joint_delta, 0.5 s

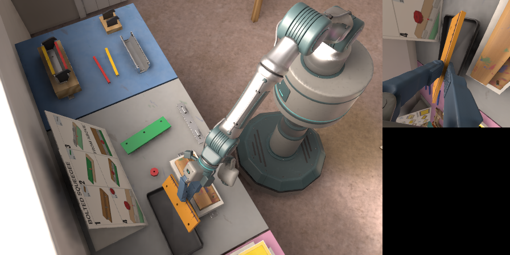R joints -39 47 90 0 3 -69, 630 478 972, 49 39 -78, -79 -17 -59, 7. Torso joints 244. Base. Camera 665 822 2111, -7 -46 -88, -99 12 1

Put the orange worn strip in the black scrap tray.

R479683084413924553493 B500500500
